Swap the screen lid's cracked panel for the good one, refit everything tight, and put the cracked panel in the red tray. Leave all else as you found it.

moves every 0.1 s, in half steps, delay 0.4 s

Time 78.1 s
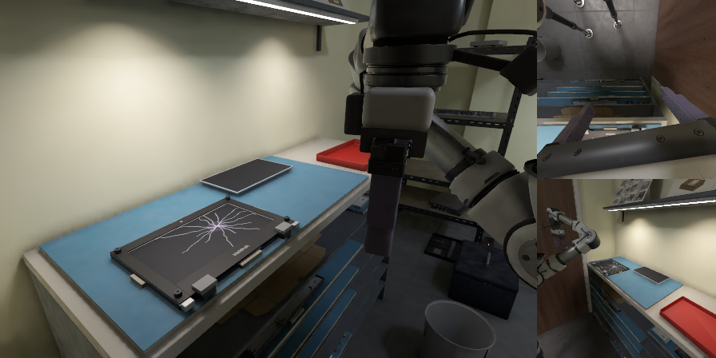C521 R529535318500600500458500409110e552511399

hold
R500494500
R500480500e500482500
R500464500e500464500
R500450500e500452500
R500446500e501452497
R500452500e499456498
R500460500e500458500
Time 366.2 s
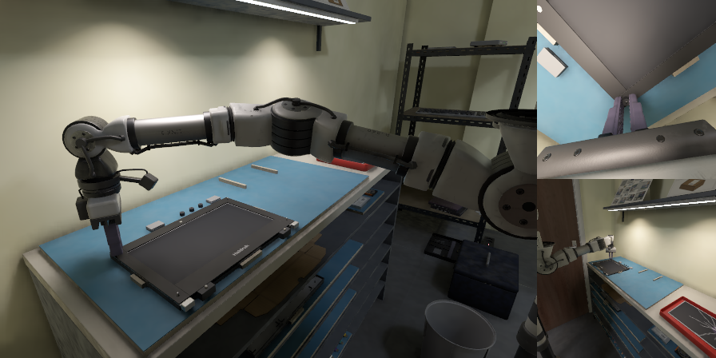C521 R421583375499600500544500410011e511525390

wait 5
R501496502500498500500
R503480505500488500500
R506466512500472500500
R514472531500438500500
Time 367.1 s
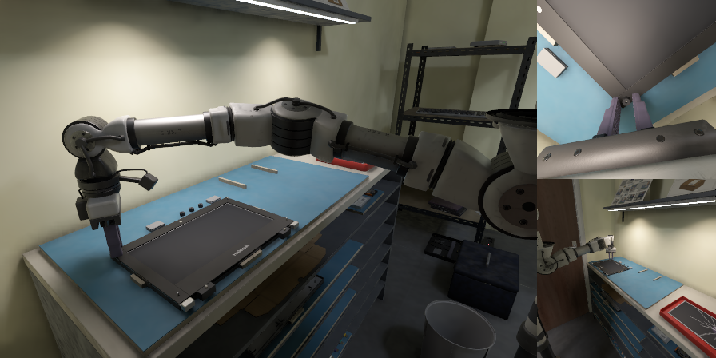C521 R421583375499600500544500410021e511525390

R523490549500404500500
R527502561499384498500
R527502561499380498500
R527500561500380500500
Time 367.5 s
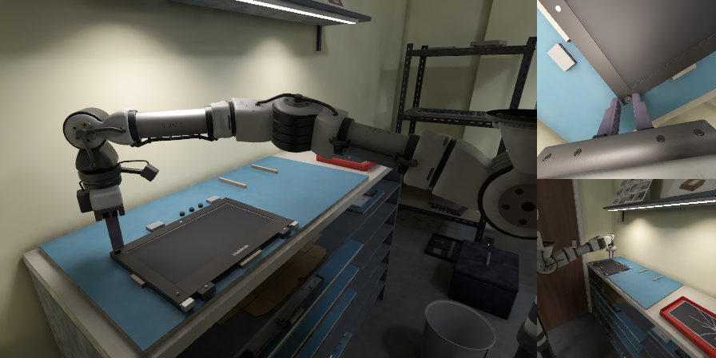C521 R422578378499600500562501422021e512523392

R527500561500380500500
R527500561500378500500
R527500561500378500500
R527500561500380500500
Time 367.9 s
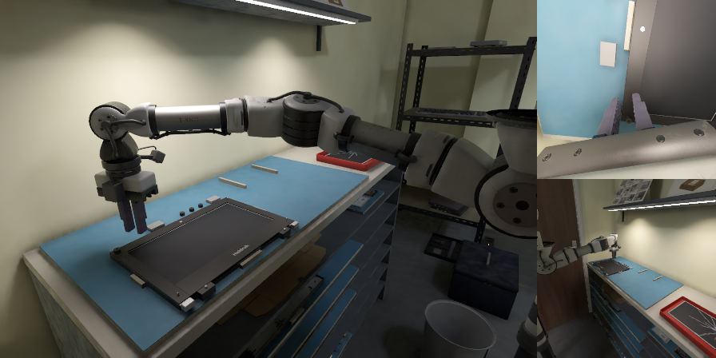C521 R428579392499600500600501502021e518524401

R528500560500380500500
R528502560500380500500
R527500561500378500500
R527500561500378500500
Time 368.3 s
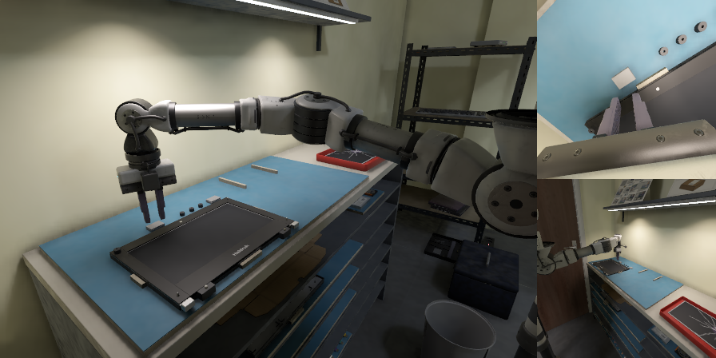C521 R433578403500600500572500569021e524525408

R526500559500380500500
R525502557500388500500
R522500552500398500500
R518500540500418500500
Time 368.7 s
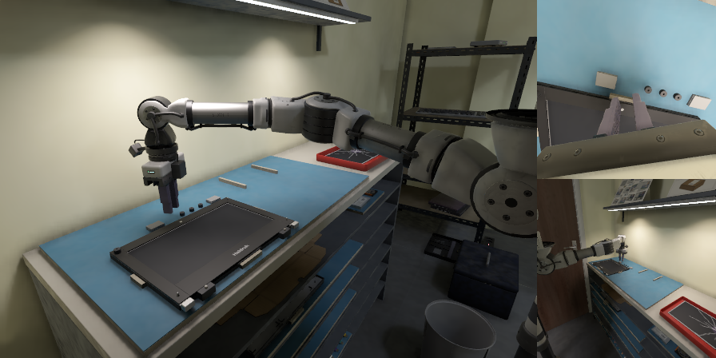C521 R438579415500600500496500600021e529526414

R514500527500440500500
R508502516500464500500
R503500510500480500500
R500500504
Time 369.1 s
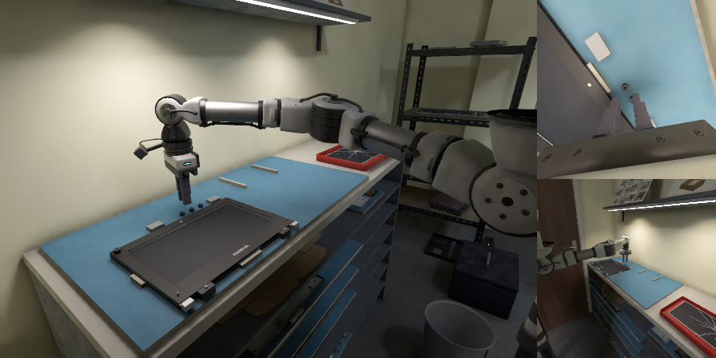C521 R443579425499600500432500574021e534527418

hold
hold
R502518499
R502534499
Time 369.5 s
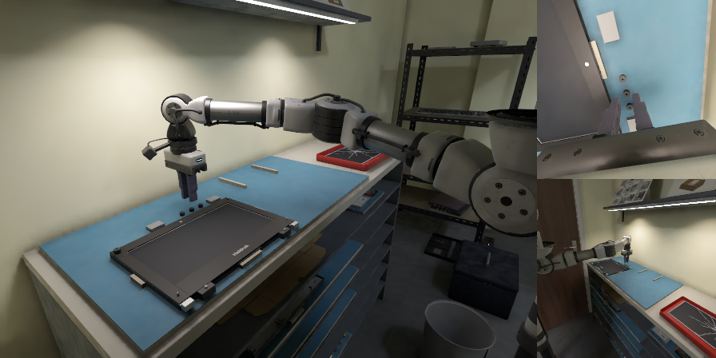C521 R444579428499600500420500560021e535528419

R500540500
R500530500
R500522500
R501514502
hold
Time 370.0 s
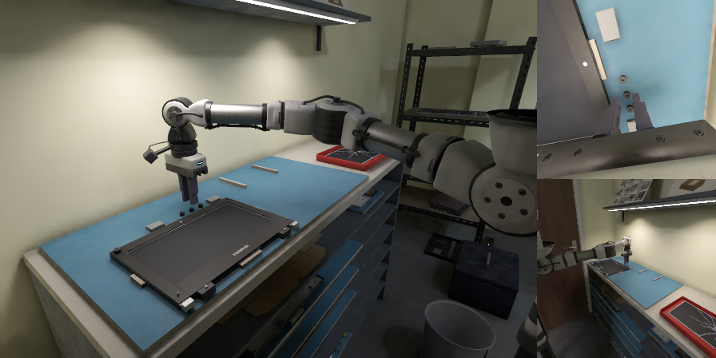C521 R444583428499600500420500560021e535530420

R500502500
hold
hold
hold
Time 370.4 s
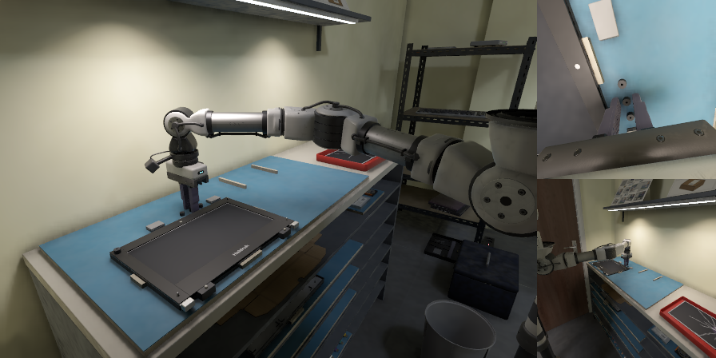C521 R444587428499600500420500561021e535532420

R500498500500498500479
hold
hold
hold
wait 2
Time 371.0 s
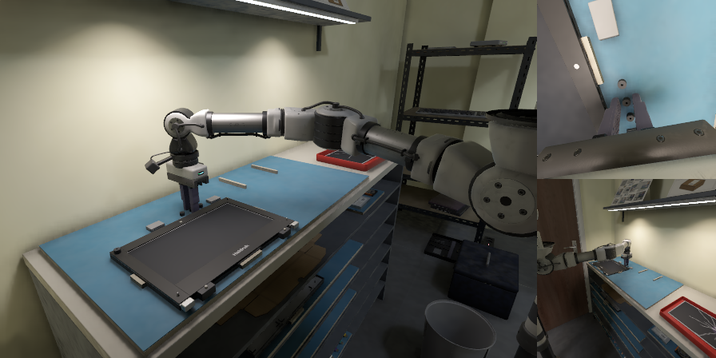C521 R444587428499600500420500560021e535532420

R500490500
R502470499
R519456493500482500500
R553456484500450500500
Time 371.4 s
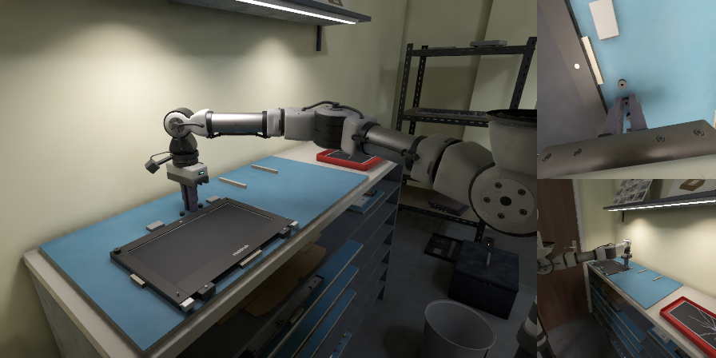C521 R444587428499600500420500560011e535532420

R587470473500418500500
R611484466500396500500e602500558
R621498460499384498500e608508553
R624502461499380498500
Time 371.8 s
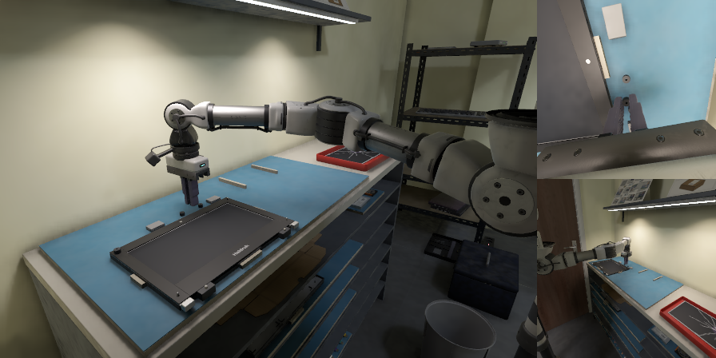C521 R449580426499600500412499547011e540528423

R626500460499380498500
R625498458499380498500
R621500460500384496500
R613500462501390497500
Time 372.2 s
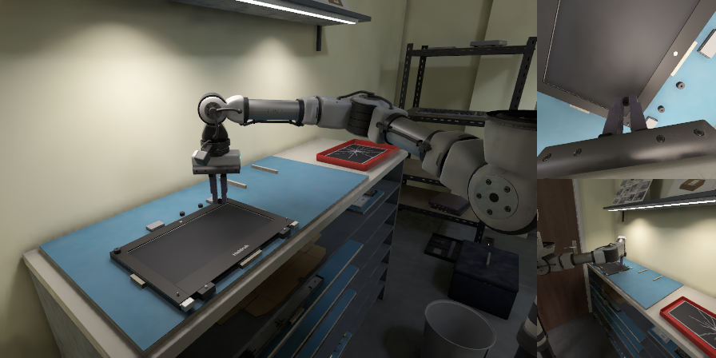C521 R472578419499600501404499473011e562528433

R595500470499408498500
R571500477499432498500
R546500485499454498500
R527502491499472498500
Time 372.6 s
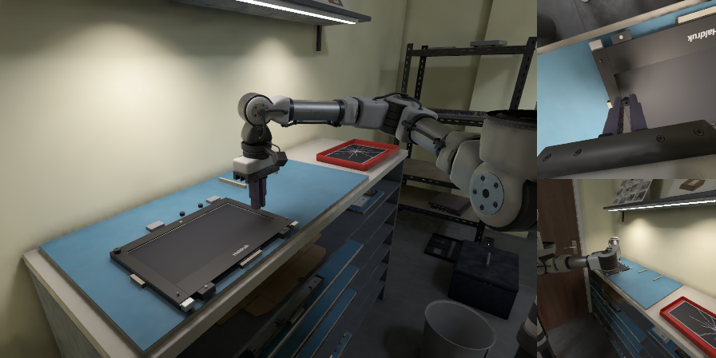C521 R498578410499600501460501408011e583530438

R513502495499486498500
hold
hold
hold
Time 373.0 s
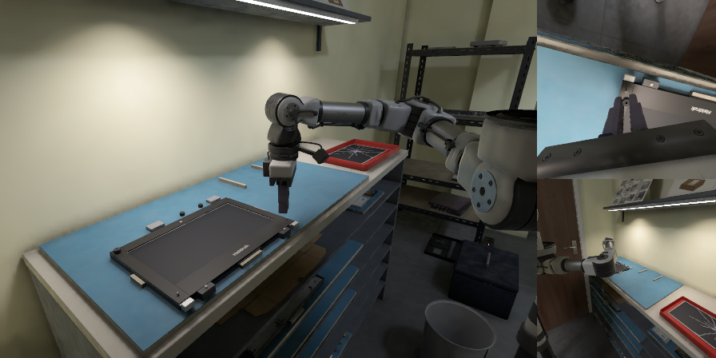C521 R507578408499600501487500401011e592532438

R500508500500494500500
R500516500500488500500
R500518500500490500500
R500514500
R500510500
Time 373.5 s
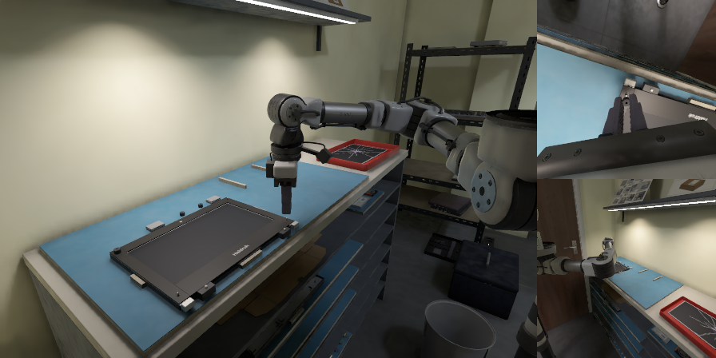C521 R507579408500600500491500400011e592533438

R500508500
R500510500
R500510500
R500508500
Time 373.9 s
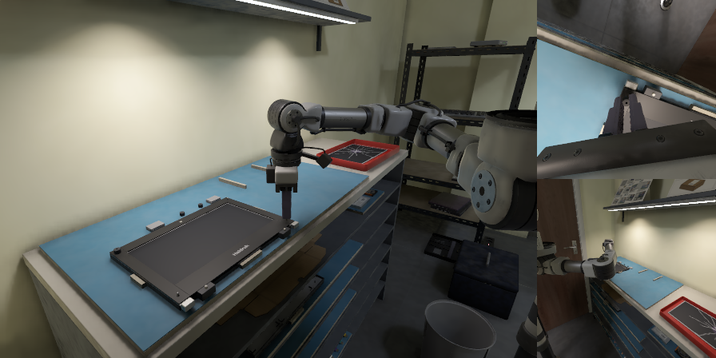C521 R507582408500600500495500400011e592534438

hold
hold
R500502500500548500500
R500502500500598500500
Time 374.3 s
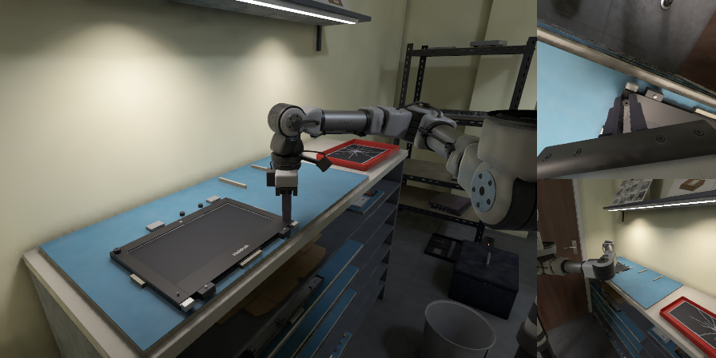C521 R507583408500600500495500400011e592535438

R500502500500626500500
R500502500500628500500e502490499
R500502500500630500500
R500502500500630500500
R500502500500628500500
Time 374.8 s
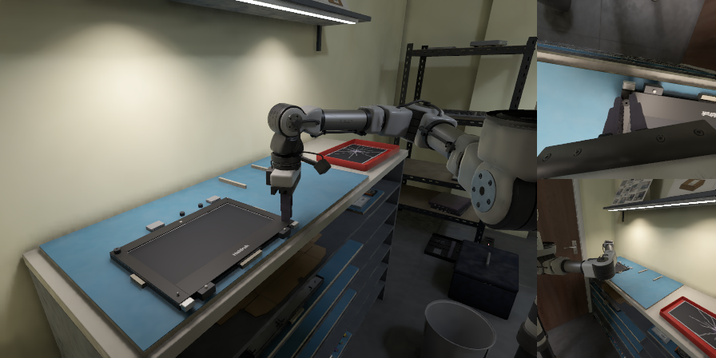C521 R507583408500600500454500411011e593533438

R500502500500628500500
R500502500500628500500
R500502500500628500500
R500502500500628500500
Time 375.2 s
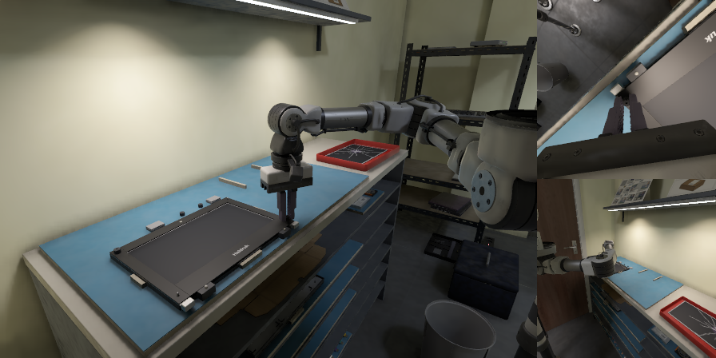C521 R507583408500600500402500481011e593529438

R500502500500630500500
R500502500500630500500
R500502500500628500500
R500502500500628500500
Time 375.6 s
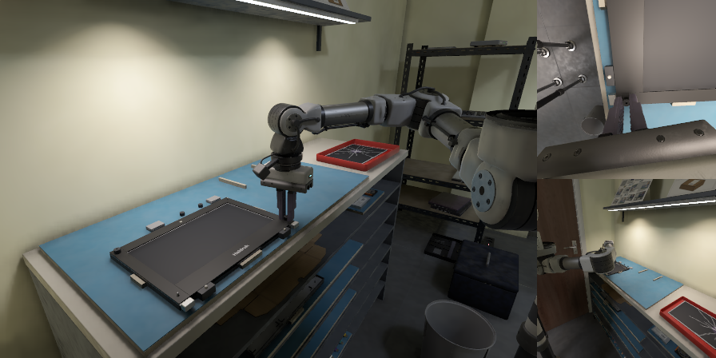C521 R507583408500600500423500564011e594524437

R502502499500628500500
R502502499500628500500
R502502499499628498500e496478493
R502502499499628498500e496502500
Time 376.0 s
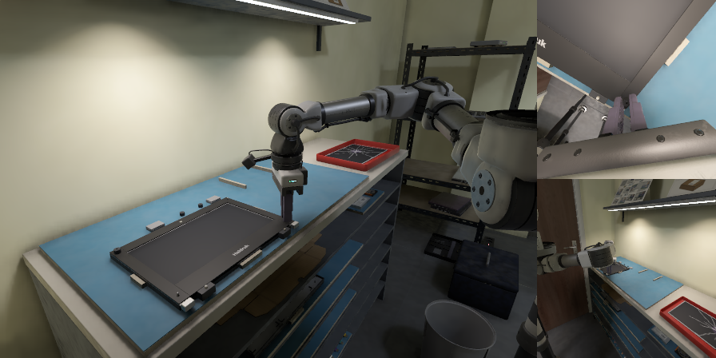C521 R507583408499600500503500600011e594517435

R502502499499628498500
R500502500500628500500e499508503
R500502500500628500500e499508503
R500502500499630498500
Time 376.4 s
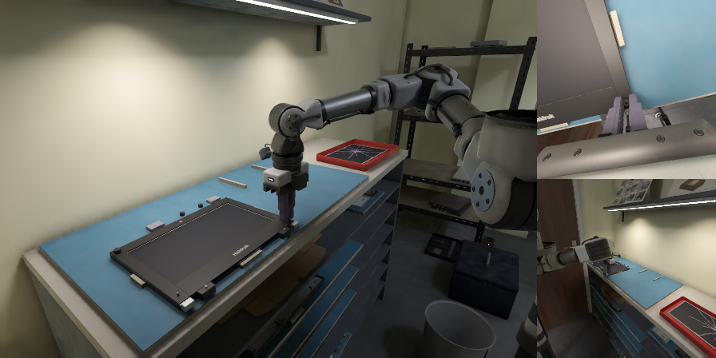C521 R507583408499600500580500560011e594513434

R500502500499620498500
R500502500500578500500
R500502500500532500500
hold
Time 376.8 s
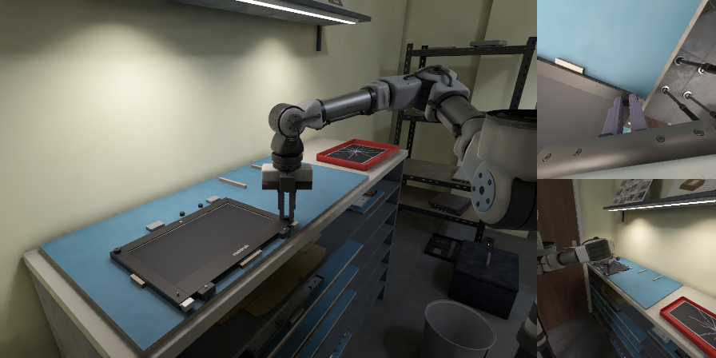C521 R507583408499600500597501476011e594512434

hold
R500502500500498500510
R500502500500496500500
R500502500500494500500
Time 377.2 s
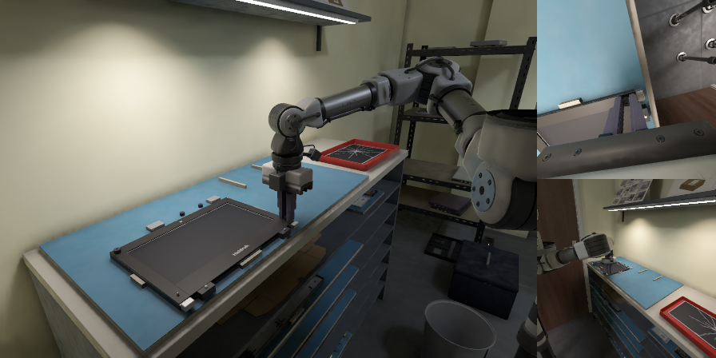C521 R507583408500600500576500435011e594509432

R500502500500484500500
R500500500500446500500
R500498500500402500500e501534511
R500498500500378500500
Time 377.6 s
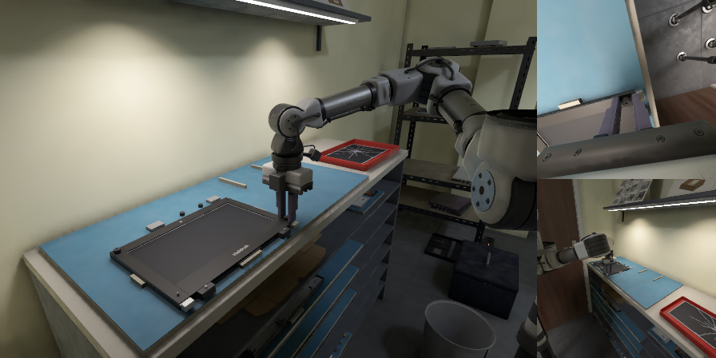C521 R507584408500600500577500437021e594509432

R500498500500374500500
R498498501500372500500
R500500500500372500500
R499500498500372500500
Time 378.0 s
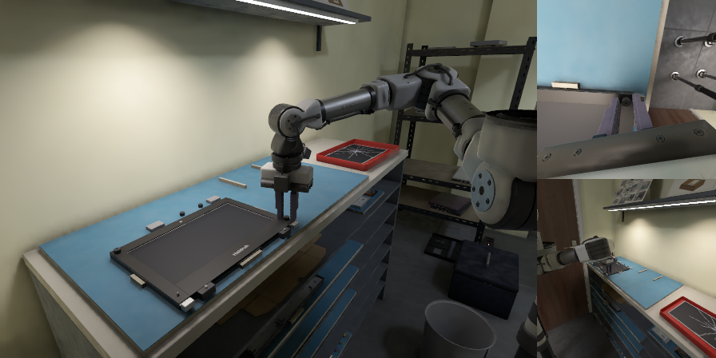C521 R507584408500600500600500498021e594515434

R500500500500372500500
R500500500500372500500e497536508
R500500500500374500500
R500500500500374500500
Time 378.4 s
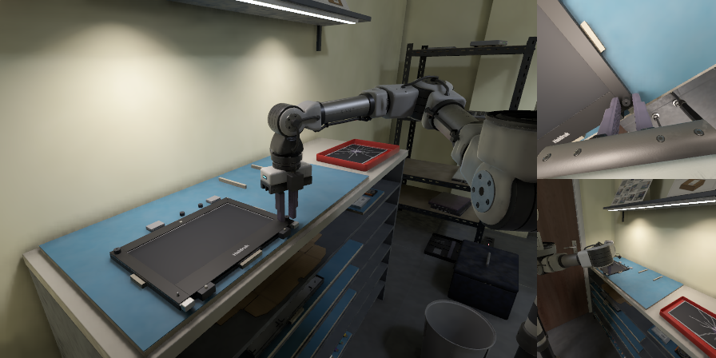C521 R507583408500600500564500577021e594521436

R500500500500372500500
R500500500498372501500
R500500500500372500500
R500502500500372500500
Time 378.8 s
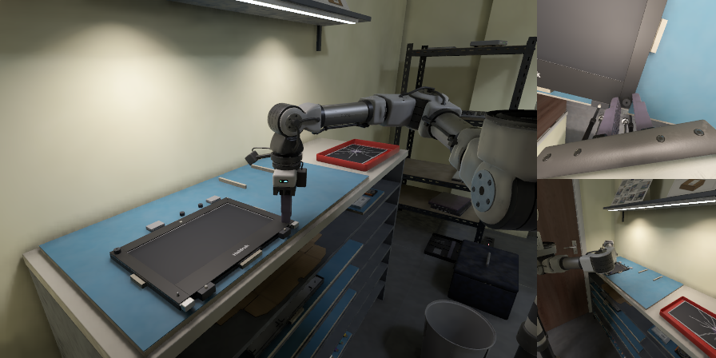C521 R507583408500600500492500600021e593527437

R500502500500372500500
R500500500500374500500
R500500500500374500500e496522502
R500500500500372500500
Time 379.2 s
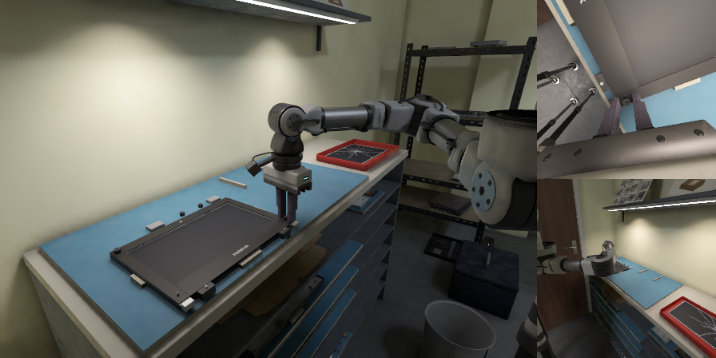C521 R507584408500600500412500547021e593532438

R500500500500372500500
R500500500500372500500
R499500498500372500500
R500500500500372500500e496518500
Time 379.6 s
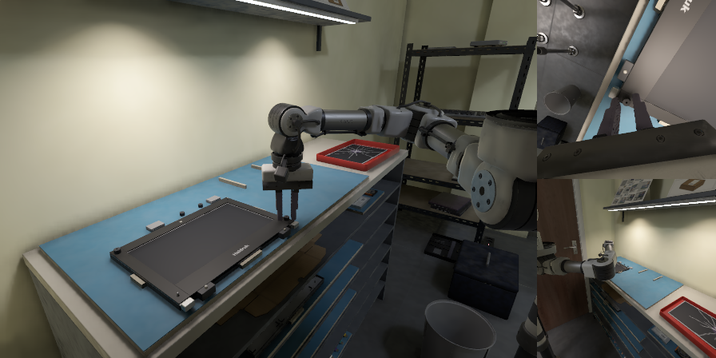C521 R507584408500600500404500472021e593536438

R498500501500380500500
R500500500500422500500
R500498500502468499500
hold
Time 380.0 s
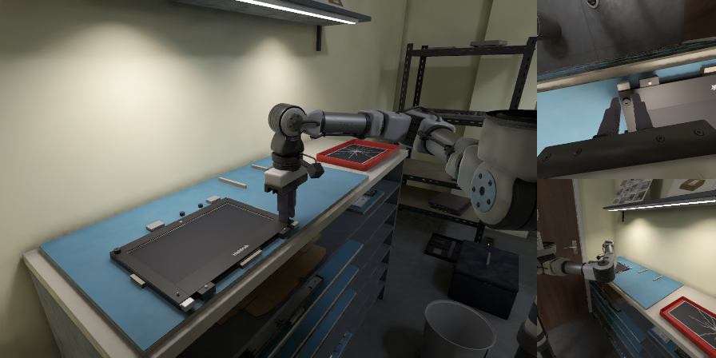C521 R507584408500600500472500404021e592539438

hold
hold
hold
R500500500500500500487
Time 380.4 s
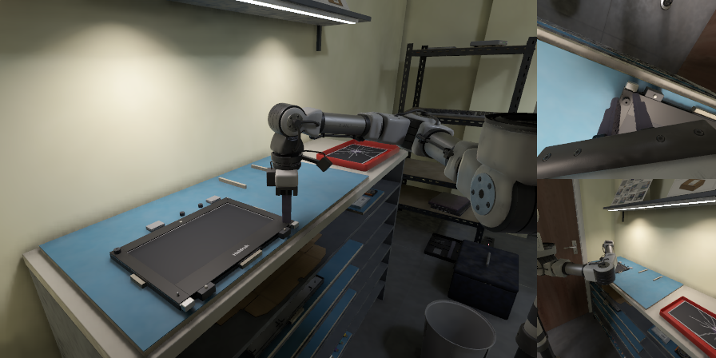C521 R507583408500600501496501400021e592540438

hold
hold
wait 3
R500500500500508500496
R500500500500550500500
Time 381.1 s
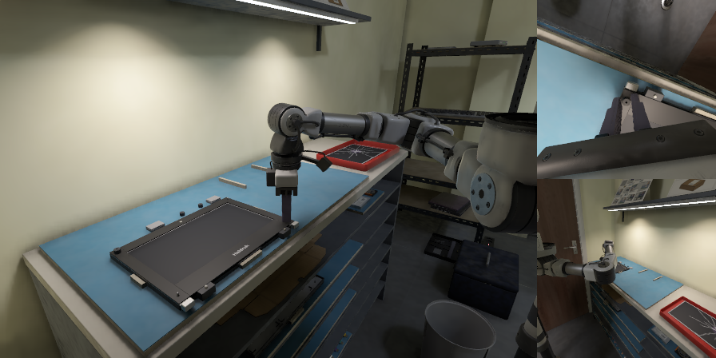C521 R507583408500600501496501400012e592540438

R500500500500596500500
R500500500500622500500
R500500500500628500500
R500500500500628500500
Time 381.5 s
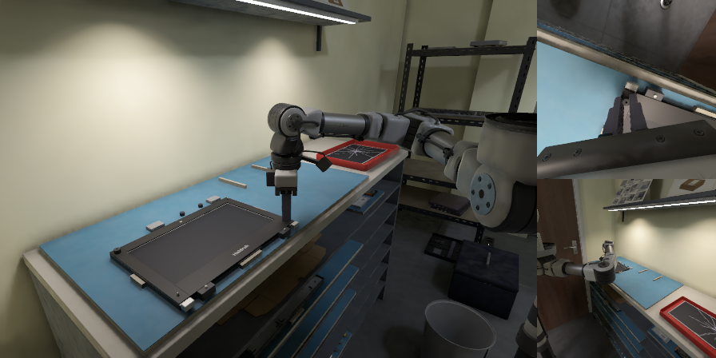C521 R507583408500600501474501403011e592539438

R500500500500628500500
R500500500500628500500
R500500500500630500500
R500500500500630500500e504484498
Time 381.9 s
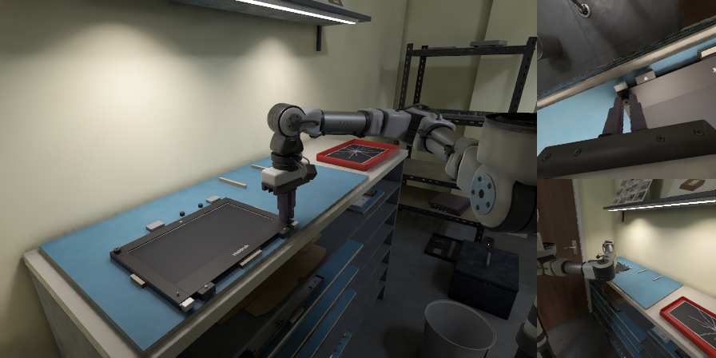C521 R507583408500600500414500449011e592535438

R500500500500628500500
R500500500500628500500
R500500500500628500500
R500500500500628500500
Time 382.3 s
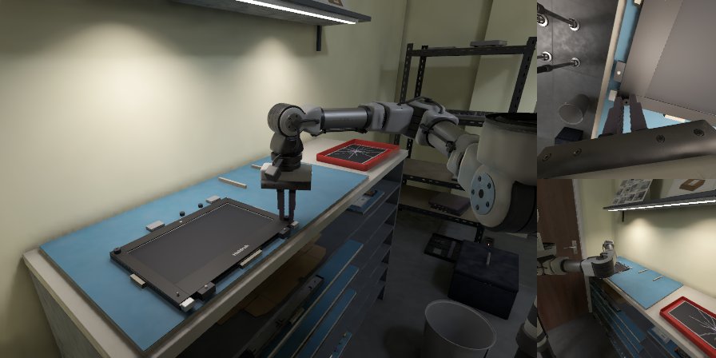C521 R507583408500600500407500536011e593531438

R500500500502628499500
R500500500502628499500
R500500500500630500500
R500500500500630500500e501474493
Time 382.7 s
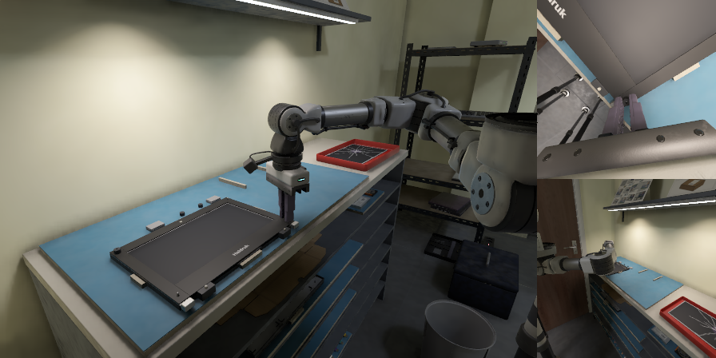C521 R507583408500600500480500598011e594526437

R500500500500628500500
R500500500500628500500
R500500500502628499500
R500500500502628499500e497480495
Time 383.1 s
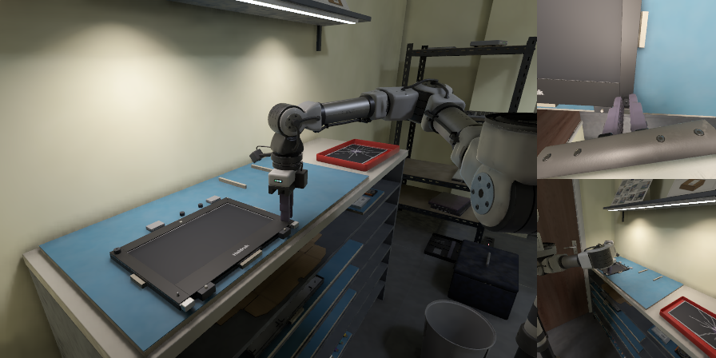C521 R507583408500600500565500576011e594520435

R500500500500628500500e497498499
R500500500500628500500
R500500500500620500500e501478493
R500500500500580500500
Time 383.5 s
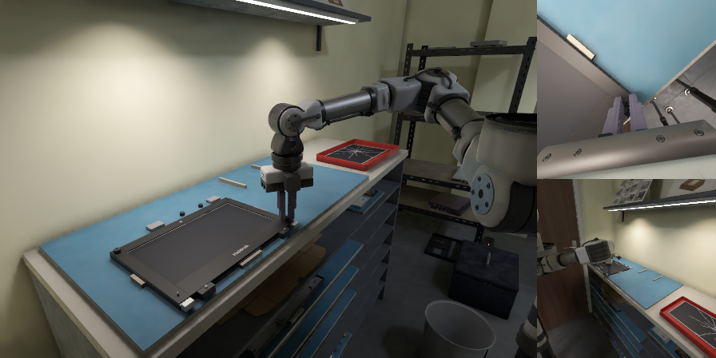C521 R507583408500600500600500498011e594514434

hold
R500500500500506500500
hold
hold
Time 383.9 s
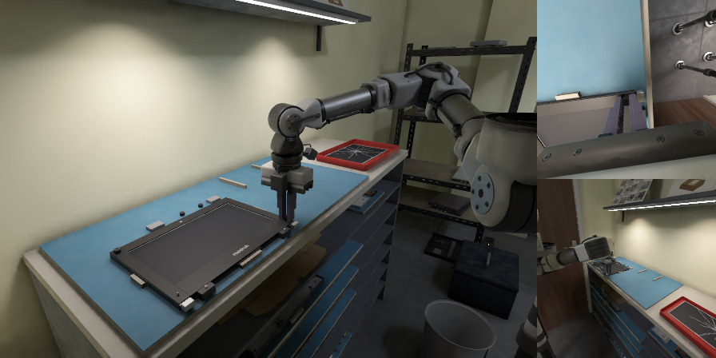C521 R507583408500600500577500437011e594511433

R500500500500498500510
R500500500500496500500
R500500500500494500500
R500500500500486500500
R500500500500446500500
R500500500500404500500
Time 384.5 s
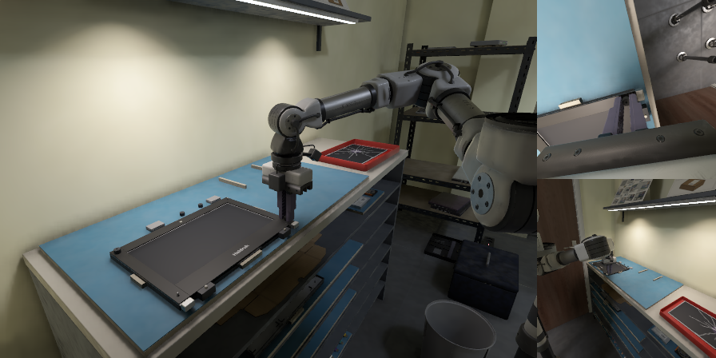C521 R507583408500600500576500435017e594511433

R500502500500378500500
R500502500500372500500
R500502500500372500500e499540512
R500500500500372500500
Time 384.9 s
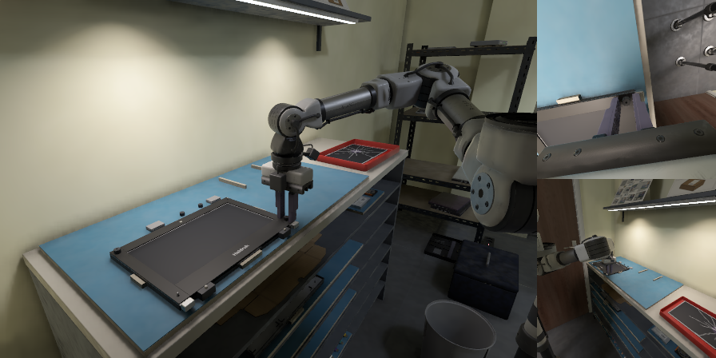C521 R507583408500600500590500456021e594514434

R500500500500372500500
R500500500500372500500
R500500500500374500500
R500500500500374500500
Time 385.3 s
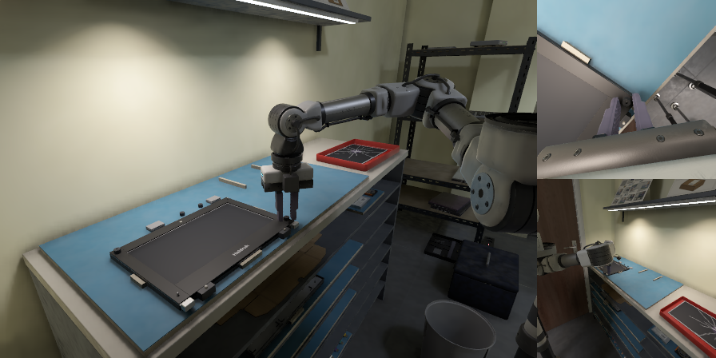C521 R507584408500600500586500551021e594521436

R500500500500372500500e496530505
R500500500500372500500
R500500500500372500500
R500500500500374500500
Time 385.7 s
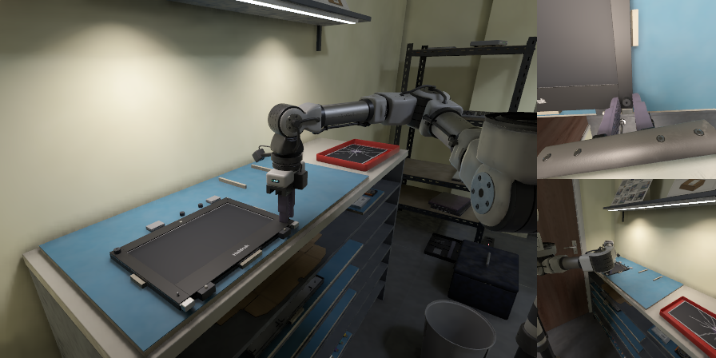C521 R507584408500600500514500599021e594527437

R500500500500374500500
R500500500500372500500
R500500500500372500500e495530503
R500500500500372500500
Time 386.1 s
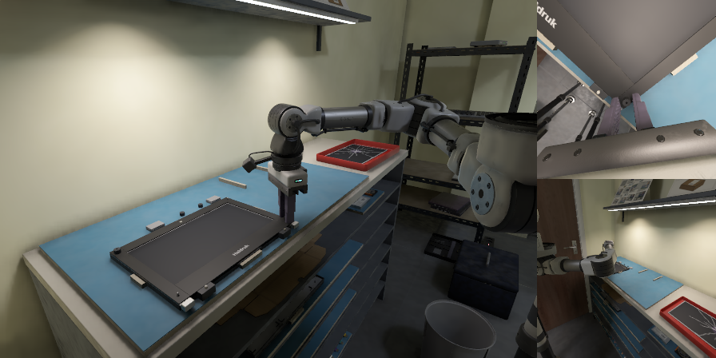C521 R507584408500600500440500580021e593532438

R500502500500372500500
R500500500500372500500
R500500500500372500500
R500500500500372500500e504480498
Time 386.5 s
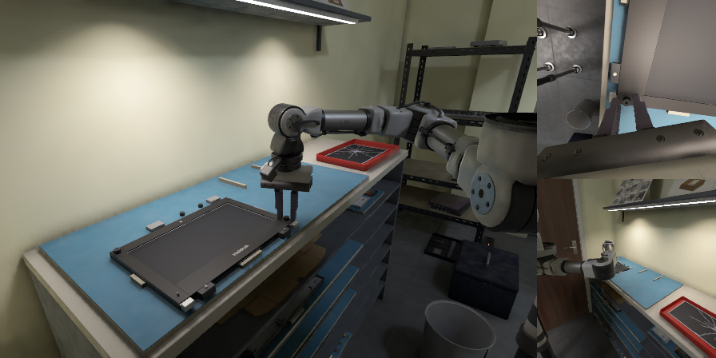C521 R507584408500600500400500505021e592537438

R500500500500374500500
R500498500500382500500
R498498501500422500500
R500502500
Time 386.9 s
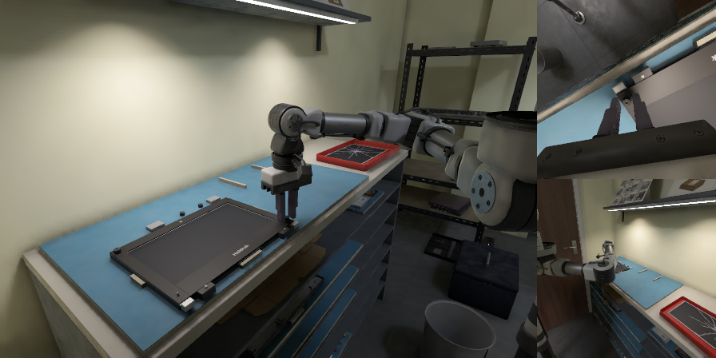C521 R507584408500600500434500425021e592538438

R500502500500494500500
hold
hold
hold
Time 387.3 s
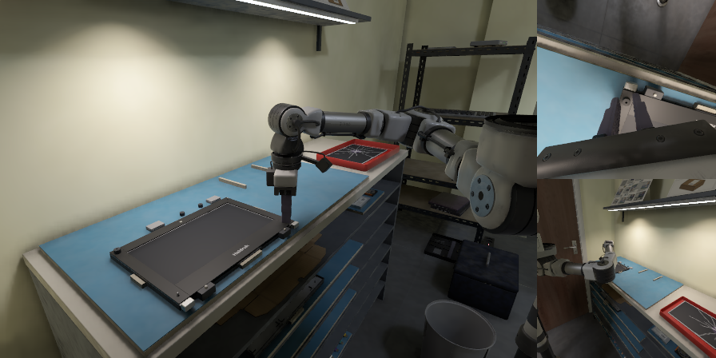C521 R507584408500600500495500400021e592538438

R500500500500500500486
hold
hold
hold
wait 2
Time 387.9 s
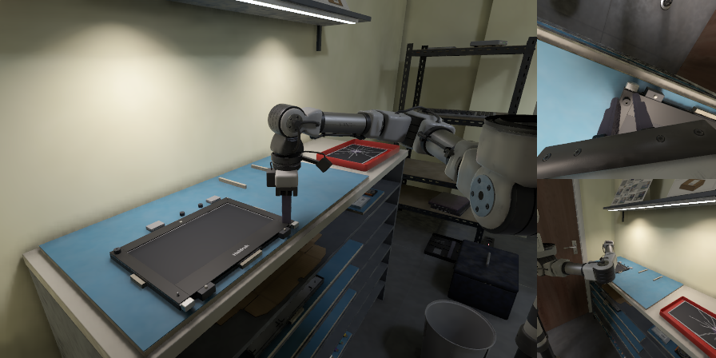C521 R507584408500600500496500400019e592538438

R500500500500528500496
R500500500500574500500
R500500500500612500500
R500500500500626500500
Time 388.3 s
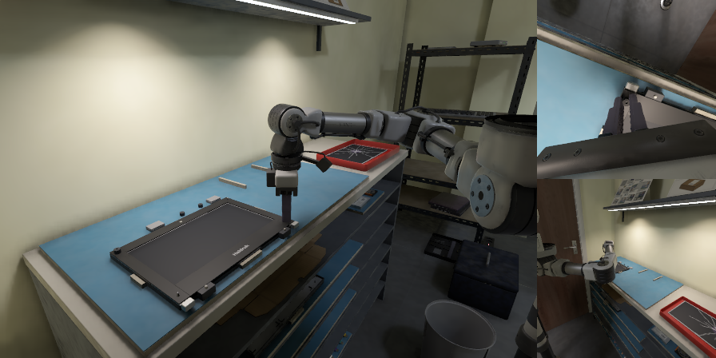C521 R507584408500600500496500400011e592538438

R500500500500628500500
R500500500500628500500
R500500500500628500500
R500500500500630500500
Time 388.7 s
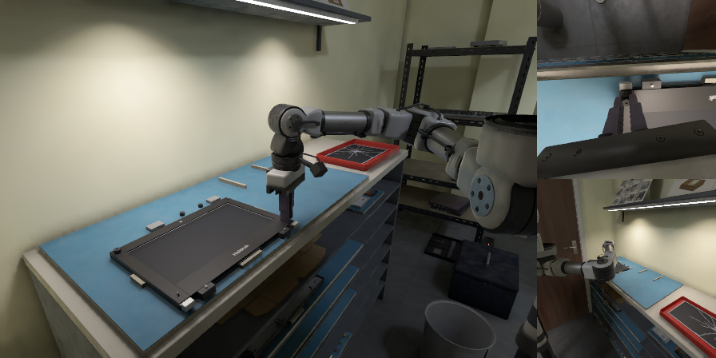C521 R507584408499600500427500431011e593535438

R500500500500630500500
R500500500500628500500
R500500500500628500500
R500500500500628500500
